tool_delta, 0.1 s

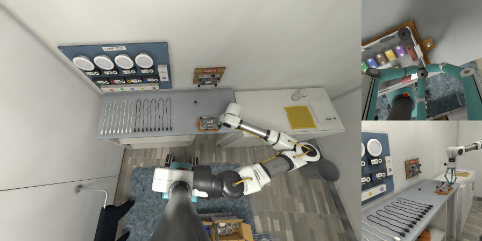R 306 988 312, 0 100 0, 64 0 -77, 16, tips 0 -13 199, 13 6 199, -14 7 199. Base. Camera 1043, 0 94 34, 100 0 0

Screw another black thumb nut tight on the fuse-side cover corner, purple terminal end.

R501501499500500558485t500510497i487495495m516492495 B500500500
